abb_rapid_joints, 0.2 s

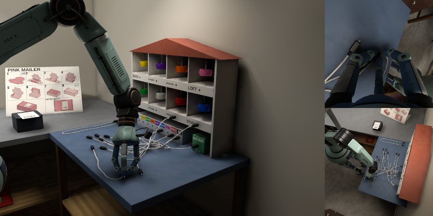R joints 12 46 101 142 -45 26, 401 -212 21, -29 -41 -87, -96 16 24, 12, tips 0 -14 150, 13 8 147, -10 7 146. Torso joints 288. Base. Camera -17 -975 454, 58 78 -24, 80 -59 1
MoveAbsJ [12.3,45.6,101.5,141.7,-45.3,25.8], vmax, fine, tool0;
g_MoveTo 12.0;
Set_thumb [0.0,-13.7,150.2];
Set_index [13.4,8.0,146.5];
Set_middle [-10.5,7.1,146.1];
Set_torso [288.4];
Set_base [0.0,0.0,0.0];

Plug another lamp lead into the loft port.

MoveAbsJ [12.3,46.1,101.2,142.1,-45.4,25.4], vmax, fine, tool0;
g_MoveTo 0.0;
Set_thumb [0.0,-6.7,146.2];
Set_index [11.4,6.0,146.5];
Set_middle [-1.5,1.1,141.1];
Set_base [-0.1,0.1,0.0];
